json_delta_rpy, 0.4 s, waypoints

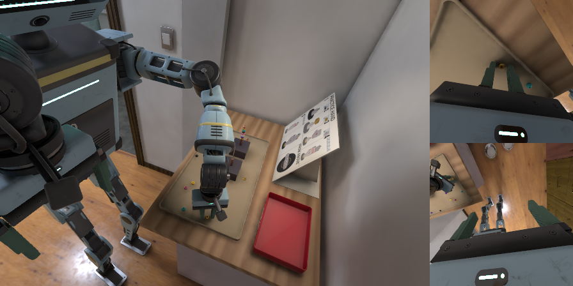R 416 -221 402, 0 0 -100, 0 -100 0, 110. L 506 82 23, 0 -1 -100, -81 -58 1, 26. Base. Camera 655 -287 710, -29 69 -66, 88 46 9

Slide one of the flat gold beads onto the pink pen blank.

{"right": {"position": {"x": 0.0, "y": 0.1, "z": 0.1}}, "left": {"position": {"x": 0.2, "y": 0.2, "z": -5.5}, "rotation": {"roll": -0.1, "pitch": 0.0, "yaw": 0.0}}, "base": {"forward": 0.1, "left": 0.0, "turn_left": 0.0}}
